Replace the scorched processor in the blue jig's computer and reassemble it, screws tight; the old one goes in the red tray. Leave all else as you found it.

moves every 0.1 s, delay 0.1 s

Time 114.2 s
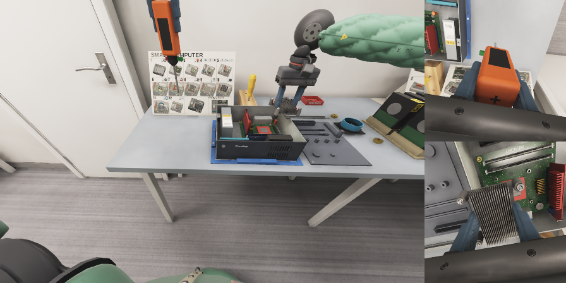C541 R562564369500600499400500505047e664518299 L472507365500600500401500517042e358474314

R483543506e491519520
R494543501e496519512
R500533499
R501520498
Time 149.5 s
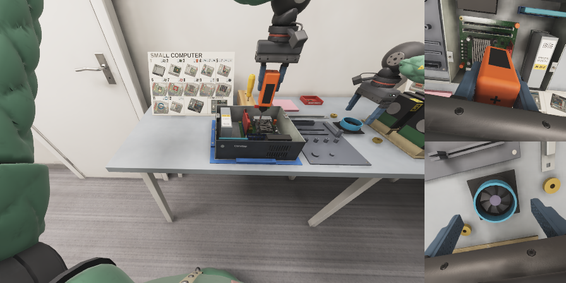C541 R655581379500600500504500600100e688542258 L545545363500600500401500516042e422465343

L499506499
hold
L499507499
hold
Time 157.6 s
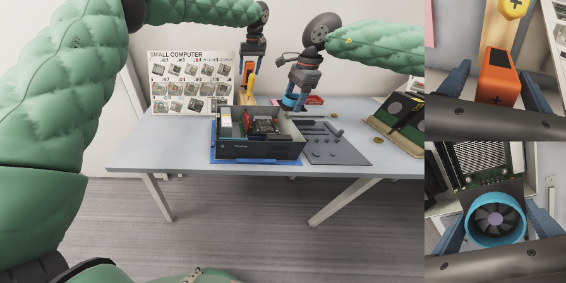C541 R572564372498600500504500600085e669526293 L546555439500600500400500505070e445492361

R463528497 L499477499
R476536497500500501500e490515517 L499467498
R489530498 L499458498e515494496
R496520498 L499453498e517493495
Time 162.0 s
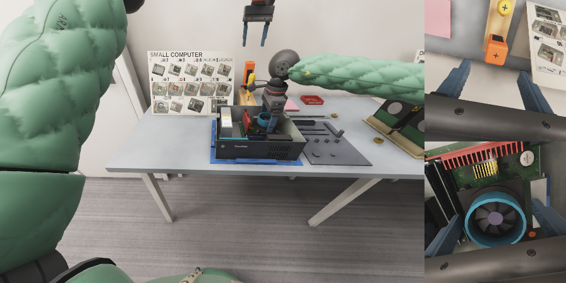C541 R555584371498600500503500600100e662533305 L546526439500600500400500505070e450483355

R498493499
R499485499
R499473499
R501465500e497487500
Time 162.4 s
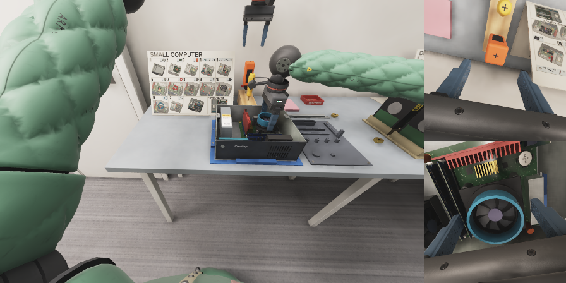C541 R555581371498600500503500600100e662532305 L546526439500600500400500505070e450483355

R508464505e499486497
R519469510500500499489
R532480517
R541489521500501500481
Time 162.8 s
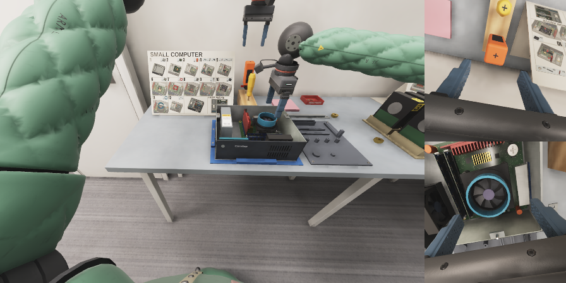C541 R561568374499600500503500600096e663526302 L546525439500600500400500505070e450483356

R546499524
R546503524500500499492
R546505524e508510492
R545505524501500499493e507507492
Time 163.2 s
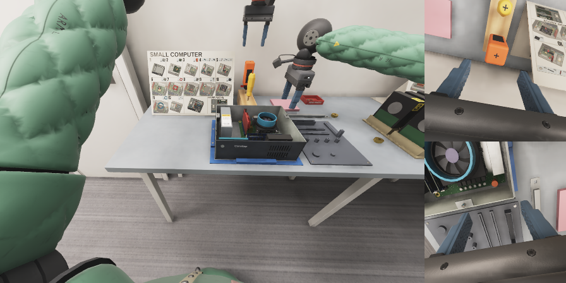C541 R579568384499600499503501600073e667529296 L546526439500600500400500505070e450483355

R545506524
R545506524500500499492
R545506524
R545506524500501499494
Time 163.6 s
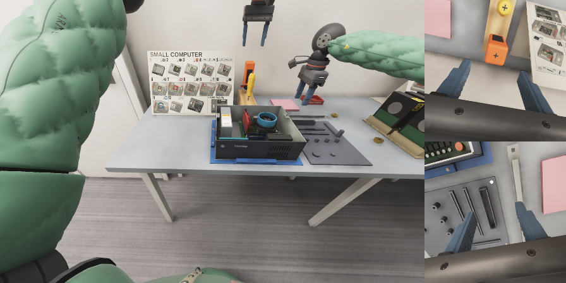C541 R601571395499600499504501600058e671532292 L546525439500600500400500505070e450483356

R542505522
R536503519e499505503
R526502514e498503504
R515500508e497502505
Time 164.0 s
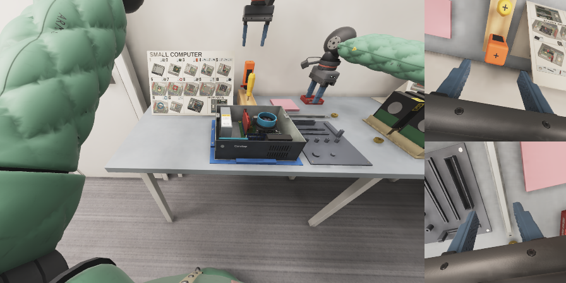C541 R616574403500600499505501600052e672534291 L546526439500600500400500505070e449483355

R507499503
R501498501501500500497
R499498500501500500497
hold
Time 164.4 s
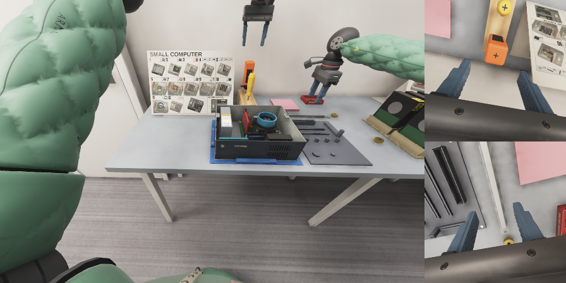C541 R619574404500600500504500600050e672533290 L546525439500600500400500505070e449482355

hold
hold
R495502499500500500496
R491507499500500500485
R486517500
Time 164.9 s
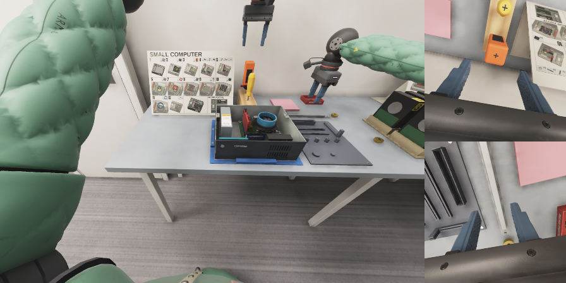C541 R617575405500600500504500600034e672534291 L546525439500600500400500505070e449483355

R484526501
R487535501
R493537500
R497533499
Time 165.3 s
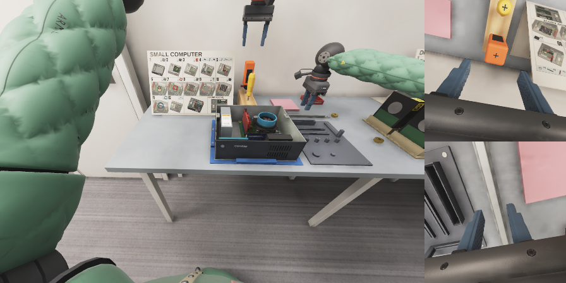C541 R613587405500600500504500600034e672538293 L546525439500600500400500505070e450483355

R498522498
R498511499e496505507
R499505499
hold
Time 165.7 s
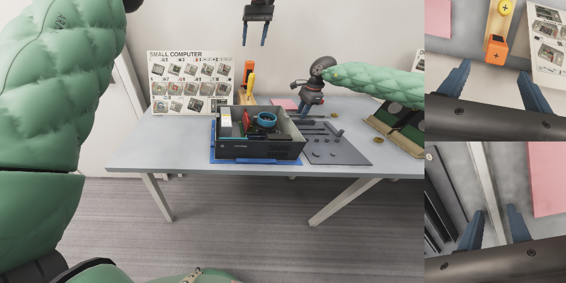C541 R613596405500600500504500600034e672541293 L546525439500600500400500505070e449482355

hold
R499498500500500500466
hold
R499498499
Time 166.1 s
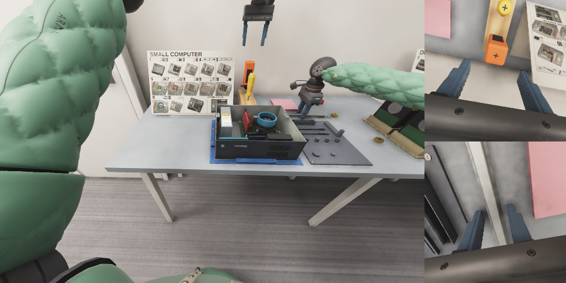C541 R613596405500600500504500600023e672541293 L546525439500600500400500505070e450482355

hold
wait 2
R499497499
R499494499
R499491499
